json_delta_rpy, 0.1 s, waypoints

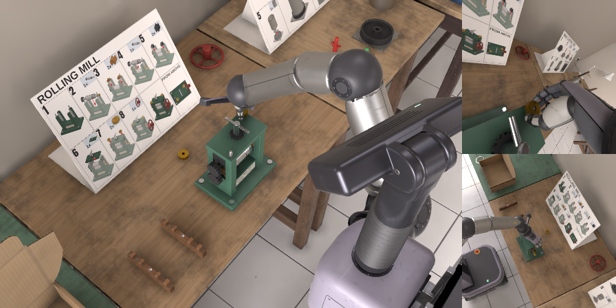R 519 -256 194, 0 0 -100, 49 -87 0, 24, tips 13 21 105, 18 57 105, 3 57 105, -10 53 102. Base. Camera -21 465 1241, 37 -46 -81, -78 -62 0

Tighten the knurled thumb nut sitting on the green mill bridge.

{"arm": {"position": {"x": 2.5, "y": 0.0, "z": -0.6}, "rotation": {"roll": 0.0, "pitch": 0.4, "yaw": -56.6}, "grip": 0.09, "thumb": {"thumb_x": 2.6, "thumb_y": 12.8, "thumb_z": -3.0}, "index": {"index_x": -1.0, "index_y": -6.7, "index_z": -2.0}, "middle": {"middle_x": 0.0, "middle_y": -1.6, "middle_z": -0.7}, "ring": {"ring_x": 0.0, "ring_y": -0.1, "ring_z": 0.0}}, "base": {"forward": 0.2, "left": 0.9, "turn_left": -0.1}}
